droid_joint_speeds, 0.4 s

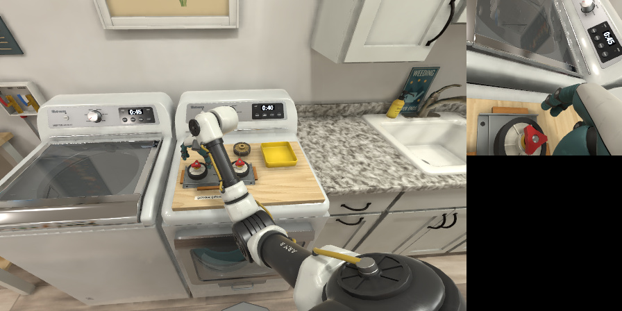R joints 38 8 96 23 -98 -21, 580 -227 1068, 4 -2 -100, 88 47 3, 87, tips 15 -4 124, 24 98 126, 7 98 125, -10 40 63, -21 39 58. Torso joints 431. Base. Head -33 40. Camera 65 -50 1544, 64 -41 -65, -54 -84 0

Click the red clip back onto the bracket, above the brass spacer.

[-0.11, 0.09, 0.26, 0.05, -0.16, 0.05, 0.06, 0.000, 0.000, 0.000, 0.000, 0.000, 0.000, 0.000, 0.000, 0.000, 0.000, 0.000, 0.007, -0.001, 0.002, 0.000, 0.000, 0.000, 0.000, 0.000, 0.00, 0.00]
